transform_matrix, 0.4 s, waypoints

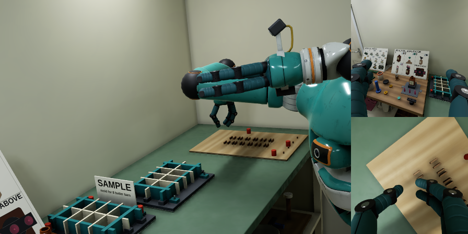R 135 -707 906, 6 -22 -97, -99 -14 -3, 21, tips 0 -20 146, 12 18 147, -12 19 146. L 512 169 1260, 86 -50 -7, -51 -86 -8, 126, tips 0 75 145, 12 -74 147, -12 -74 147. Base. Camera 789 851 1394, -27 -93 -25, -94 31 -11
right matrix: 0.128 -0.990 0.058 0.135 -0.966 -0.138 -0.217 -0.707 0.223 -0.028 -0.974 0.906; gripper: 0.021; thumb: 0.000 -0.020 0.146; index: 0.012 0.018 0.147; middle: -0.012 0.019 0.146
left matrix: 0.016 -0.508 0.861 0.512 -0.106 -0.858 -0.503 0.169 0.994 -0.083 -0.068 1.260; gripper: 0.126; thumb: 0.000 0.075 0.145; index: 0.012 -0.074 0.147; middle: -0.012 -0.074 0.147
base: 0.000 0.000 0.000

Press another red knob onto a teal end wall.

right matrix: -0.178 -0.984 -0.007 -0.002 -0.984 0.178 -0.024 -0.786 0.025 0.002 -1.000 0.899; middle: -0.012 0.018 0.146
left matrix: 0.017 -0.507 0.862 0.512 -0.106 -0.858 -0.502 0.169 0.994 -0.083 -0.068 1.260
